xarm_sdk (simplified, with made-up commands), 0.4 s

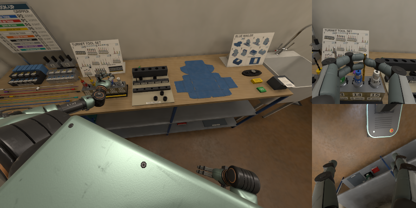R 226 -258 47, 1 0 -100, 1 100 0, 126, tips 0 -75 146, 12 74 147, -12 74 147. L 499 584 242, 86 50 -9, 50 -86 0, 0, tips 0 10 130, 12 -8 130, -12 -7 131. Base. Head 24 57. Camera 115 30 737, 50 23 -84, 41 -91 0
right.set_servo_cartesian([226.2, -258.0, 47.1, 180.0, 0.5, 179.7])
right.set_gripper_position(850)
right.move_thumb(0.0, -74.9, 145.6)
right.move_index(11.5, 73.8, 146.7)
right.move_middle(-11.5, 73.8, 146.7)
left.set_servo_cartesian([498.9, 584.3, 242.5, -178.8, -85.0, 28.9])
left.set_gripper_position(1)
left.move_thumb(0.0, 9.7, 129.6)
left.move_index(11.5, -7.7, 130.5)
left.move_middle(-11.5, -7.4, 130.7)
base.move(0.0, 0.0, 0.0)
head.move(24.3, 56.7)

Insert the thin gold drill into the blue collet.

right.set_servo_cartesian([225.8, -257.4, 47.4, 180.0, 0.6, 179.7])
right.move_index(11.5, 73.6, 146.8)
right.move_middle(-11.5, 73.6, 146.8)
left.set_servo_cartesian([514.6, 604.7, 242.6, -172.9, -87.2, 23.1])
left.set_gripper_position(2)
left.move_thumb(0.0, 6.3, 127.5)
left.move_index(11.5, -5.7, 129.4)
left.move_middle(-11.5, -4.4, 129.0)
base.move(0.1, 0.0, 0.0)
head.move(24.2, 56.7)
